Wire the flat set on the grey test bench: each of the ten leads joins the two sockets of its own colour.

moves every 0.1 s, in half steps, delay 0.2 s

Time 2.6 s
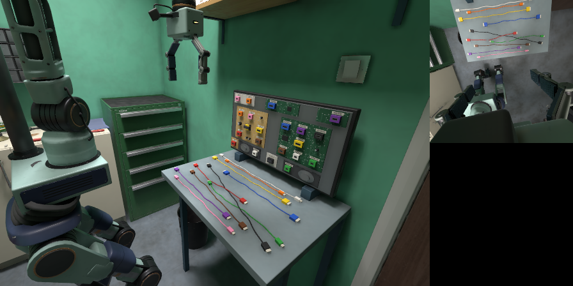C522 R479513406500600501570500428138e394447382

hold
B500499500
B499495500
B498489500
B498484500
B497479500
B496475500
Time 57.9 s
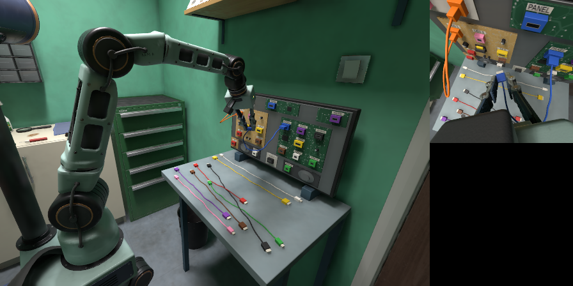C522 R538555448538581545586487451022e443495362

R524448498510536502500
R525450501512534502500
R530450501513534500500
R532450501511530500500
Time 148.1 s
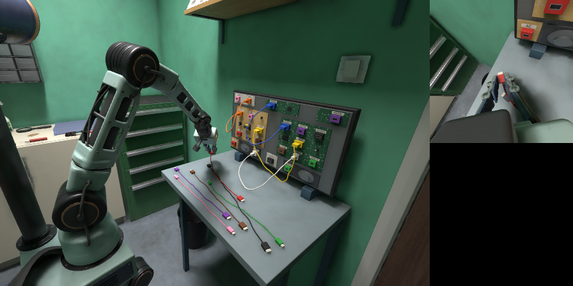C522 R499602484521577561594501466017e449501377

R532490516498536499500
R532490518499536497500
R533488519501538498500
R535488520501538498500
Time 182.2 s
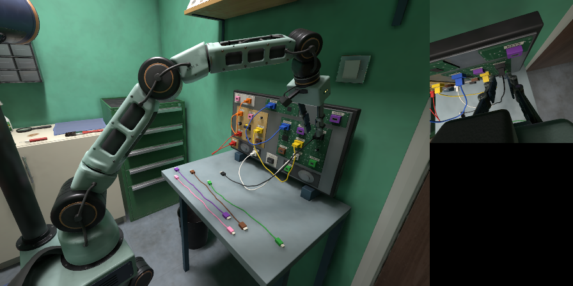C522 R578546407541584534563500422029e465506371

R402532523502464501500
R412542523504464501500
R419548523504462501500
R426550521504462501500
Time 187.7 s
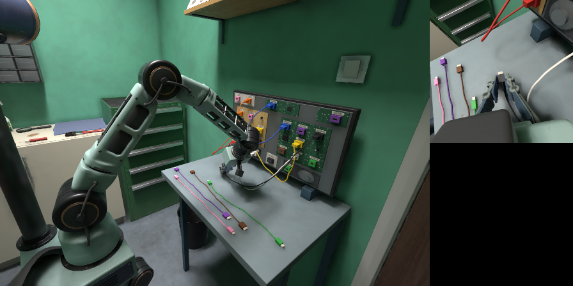C522 R514610450477577560593500536017e463507376

R505468474496534500500
R507474477494534500500
R507474477494534500500
R507474475494534500500
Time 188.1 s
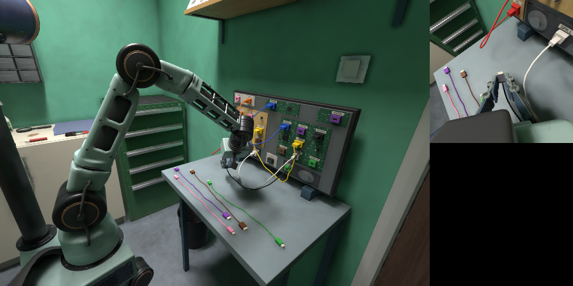C522 R516601444492579561599500513017e452500370

R507476475494534500500
R508474478496536500500
R512476479496536500500
R514478480496534499500
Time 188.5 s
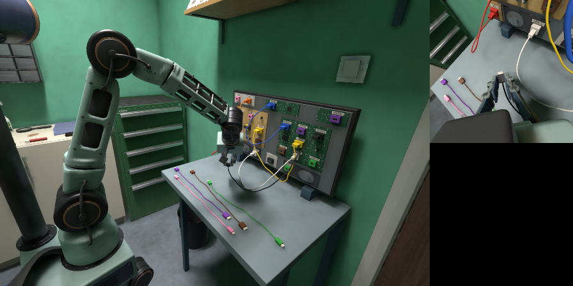C522 R517595439508581558599500486017e441495365

R520480482496534499500
R525480484498536499500
R529484485497536501500
R531484486500536500500
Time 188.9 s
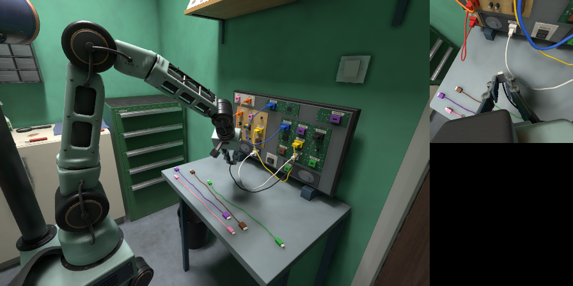C522 R521590434523582552592499461017e435493362

R533484487500536500500
R537484488500536500500
R543486493501534498500
R552490503504530495500
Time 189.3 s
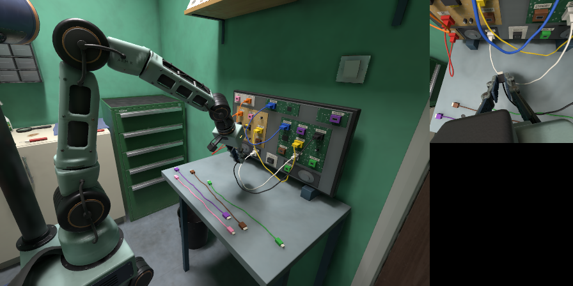C522 R528586431536583544578499438017e433493362

R565492516505524493500
R569496528507516492500
R568498534507510492500
R563500537505506491500
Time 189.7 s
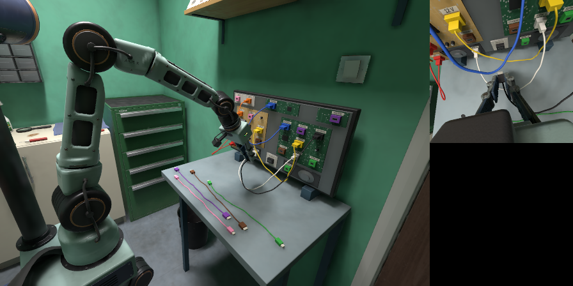C522 R540584433547580537564499423017e438495368

R556502538505504493500
R542502531
R530504522
R513514516
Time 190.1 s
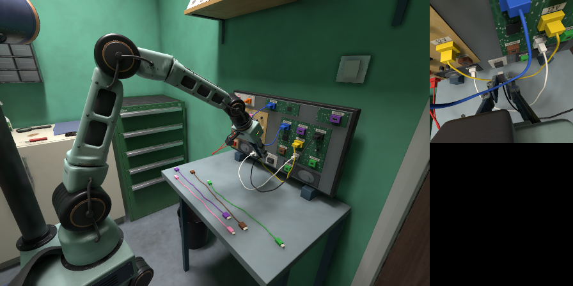C522 R554584441552576538560499420017e446499376

R503526510
R499534504
R496536499
R493532495
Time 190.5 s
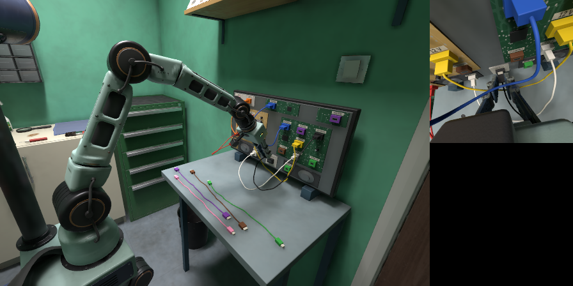C522 R556589444552576539560499420017e449501378

R489522494
R491512495
hold
hold
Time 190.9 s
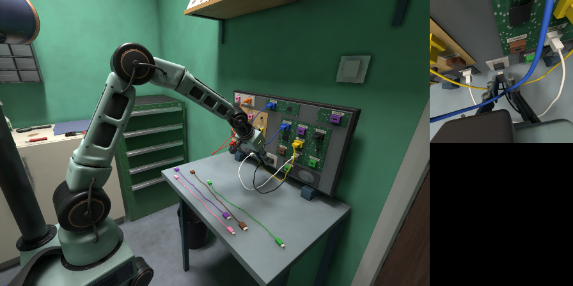C522 R555594443552576539560499420017e450501378

hold
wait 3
R505500504500502500500
R510500508
R514500509
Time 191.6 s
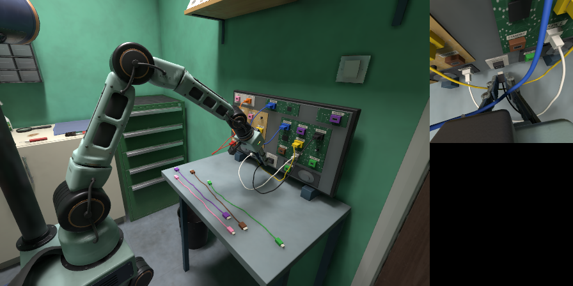C522 R555594443552576538560499420017e450501379

R514500509
R514498509
R512500509
R509500505
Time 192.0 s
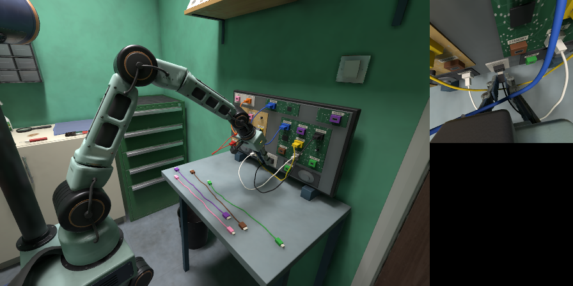C522 R558594445553576538560499420017e452503381

R505500504
hold
hold
R510500508e502504511
R517500513
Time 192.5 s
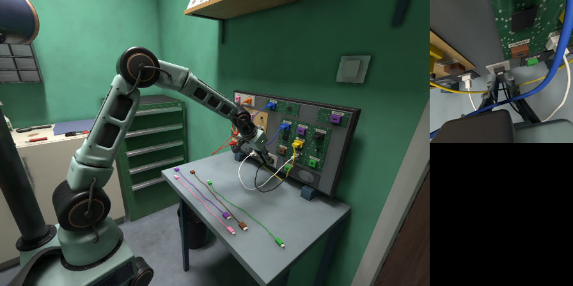C522 R558594446552577538560499420017e453503381

R522500517
R520500514
R518500513
R517500513
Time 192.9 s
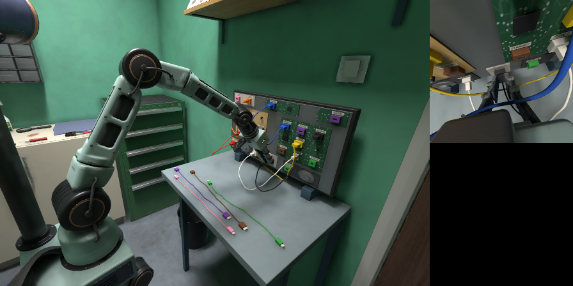C522 R559594447551577537560499420017e453505384

R512500509
R505500504
R502500501
R499500497
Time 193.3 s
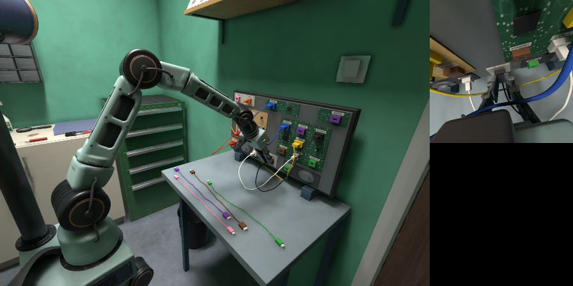C522 R559594447551577537560499420017e453504383

R497500497
hold
hold
R500500500500500500512
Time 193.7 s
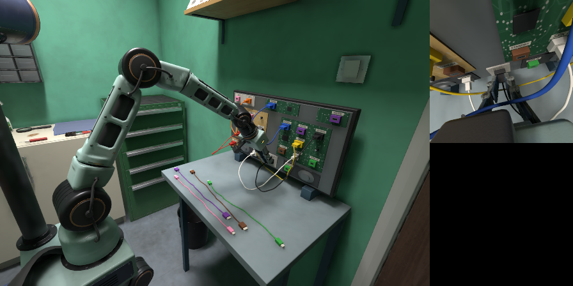C522 R559595447553576538560499420017e453504382

hold
R502500501
hold
hold
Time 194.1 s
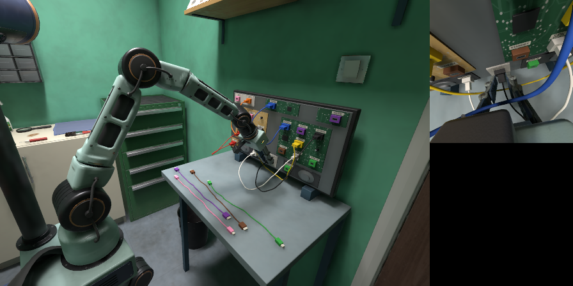C522 R559594447553576538560499420029e453504382

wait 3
R486482491
R473460481
R468434477503500497500
R471420481504502495506
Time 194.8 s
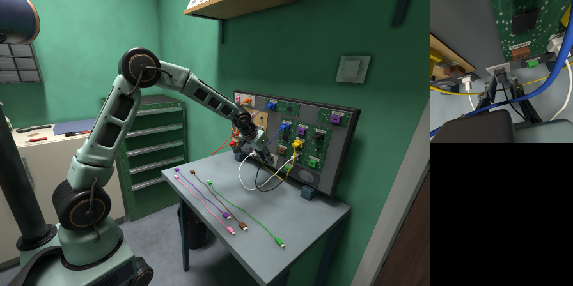C522 R558592445553576538560499420029e449501380

R483410489505502493500
R490410505505500493500
R481426527505500493500
R461444547505502491500
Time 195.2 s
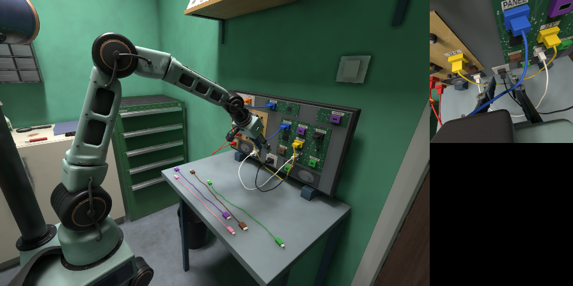C522 R552574442556572540559499419035e440496373

R449462556505502491500
R448474553505500493500
R462488545503500497500
R478496535
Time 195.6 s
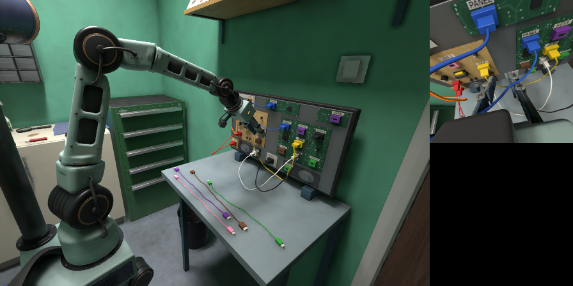C522 R543563453561567543559499419035e432494372

R491500518
hold
hold
hold
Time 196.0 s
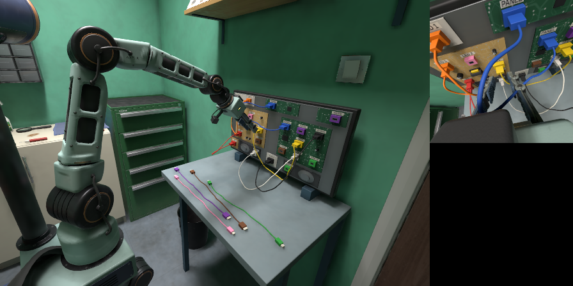C522 R539562458561566543558499419035e431495373

hold
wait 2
R505502504
R512504509
R517506511499500502500
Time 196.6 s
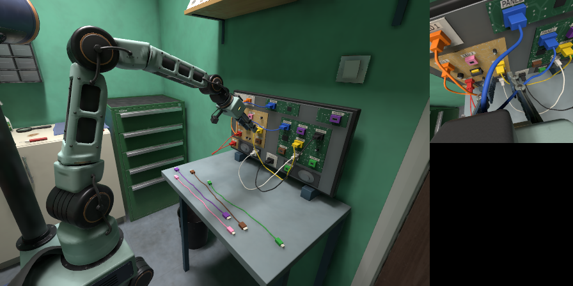C522 R540562458561566544558499419035e431495373

R517508513499500504500
R518510513
R518512513499500502500
R515508510
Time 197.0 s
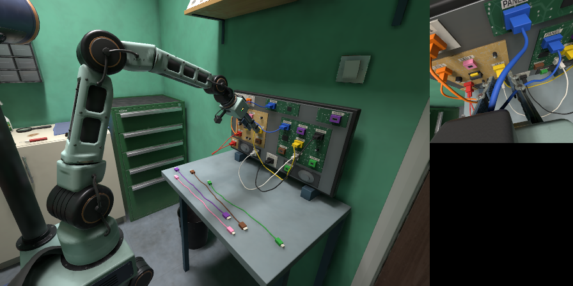C522 R544564461560567543558500419035e435497378

R510506508
R506502502
hold
R500500500
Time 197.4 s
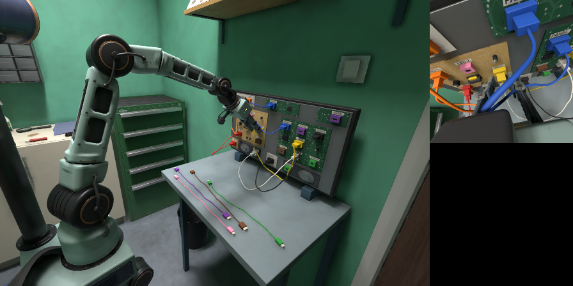C522 R546565462560568543558500419035e437498380

R500500500500500500465
hold
R500500500
hold
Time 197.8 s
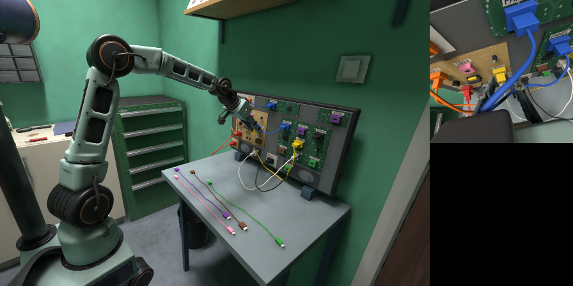C522 R546565462560568543558500419023e437498380

hold
hold
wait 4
R499500502497502501500
R499498502496504505500
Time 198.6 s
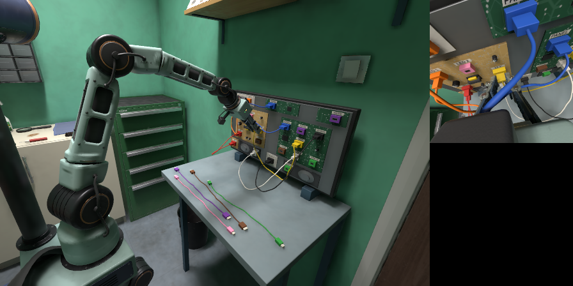C522 R546565462560568543558500419022e437498380

R505500504
R510500508
R515500512
R518502513
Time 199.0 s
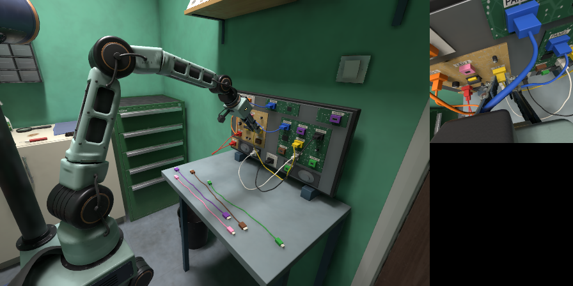C522 R546565462559570540557500418022e438499382

R518502513
hold
R512502509
R507502505
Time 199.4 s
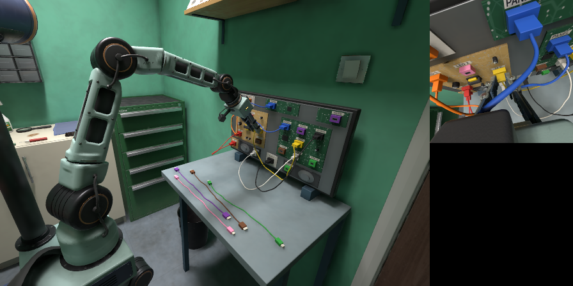C522 R546565463558571540557500418022e438499383

R502502501
R499502497
R497500497
hold
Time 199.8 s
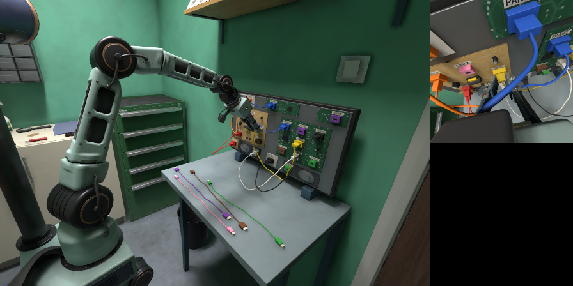C522 R546565463559570540557500418022e437498382

hold
R500500500500500500512
hold
hold
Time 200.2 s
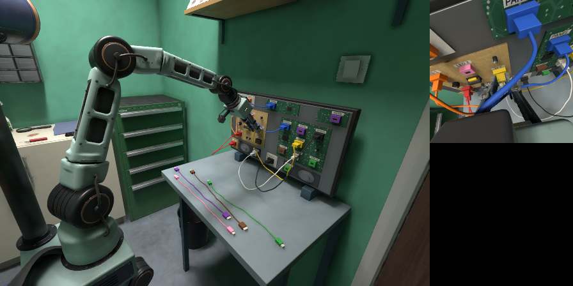C522 R546565463559569541557500418022e437498382

hold
hold
R502500501
hold
hold
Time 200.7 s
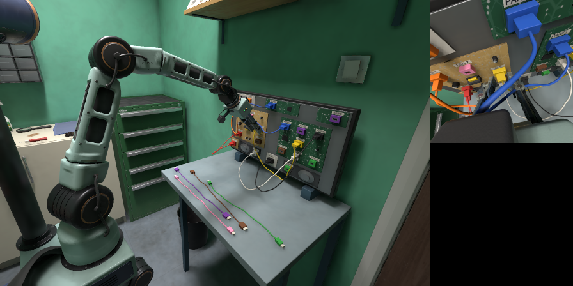C522 R547565463559569541557500418034e437498382

hold
R482486487
R468474466500502500500
R476486438499512502500
R501514419500522504491
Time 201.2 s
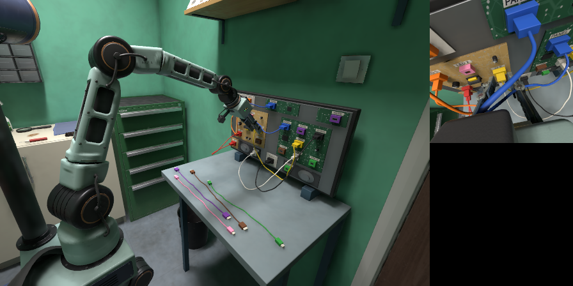C522 R544563461559569541557500418034e434496377

R510524416500530506500
R511520419500534506500
R509520426502536507500
R508520428502536507500
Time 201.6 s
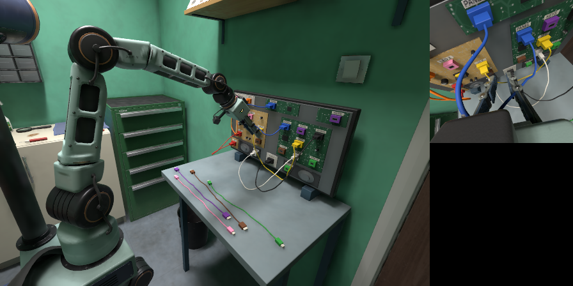C522 R543565444563571530541502409025e430494372

R506520432500536506500
R505520436500536506500
R502520439502536507500
R500518438502536507500
